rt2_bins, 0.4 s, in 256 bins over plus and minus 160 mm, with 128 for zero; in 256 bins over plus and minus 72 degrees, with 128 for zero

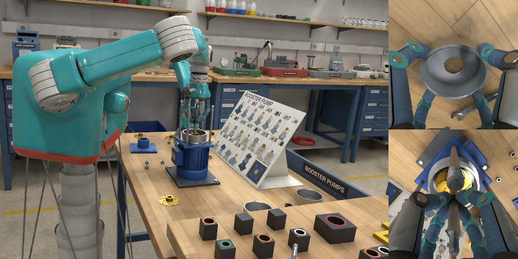R 391 48 212, 0 0 -100, -40 91 0, 15, tips 0 -13 123, 14 0 123, 0 15 123, -14 0 123. L 352 316 30, -1 -1 -100, 91 41 -1, 78, tips 0 46 124, 45 0 123, 0 -45 123, -46 0 123. Base. Camera 442 -1094 498, -4 96 -27, 100 7 7

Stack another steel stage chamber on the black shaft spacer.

0 128 128 121 128 128 128 254 128 128 128 128 128 128 128 128 128 128 128 128 128 128 128 128 128 128 128 128 129 128 128 128 128 128 128 128 128 128 128 128 128 128
